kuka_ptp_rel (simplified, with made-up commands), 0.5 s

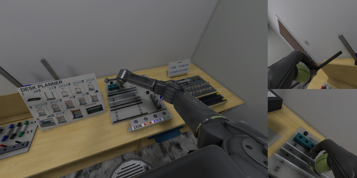R joints 64 17 -72 65 35 -62 53, 649 -79 99, 0 1 -100, 100 0 0, 11, tips 15 34 124, 23 60 126, 6 60 125, -10 40 66, -22 39 59. L joints 88 81 -87 91 23 -61 77, 544 633 338, 36 41 -84, -56 -63 -54, 0, tips 15 -41 123, 23 -54 125, 6 -53 124, -10 -43 56, -22 -42 51. Torso joints 466. Base. Head -17 47. Camera 100 -21 655, 65 -21 -73, -30 -95 0

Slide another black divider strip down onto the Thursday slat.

R: PTP_REL {A1 -0.79, A2 -0.79, A3 -0.32, A4 -1.75, A5 -0.96, A6 0.83, A7 0.27}
R: GRIP(11.7)
L: SET_thumb({thumb_x -1.1, thumb_y 0.1, thumb_z 0.0})
L: SET_index({index_x 0.5, index_y -1.3, index_z 1.9})
L: SET_middle({middle_x 0.7, middle_y 1.1, middle_z -1.1})
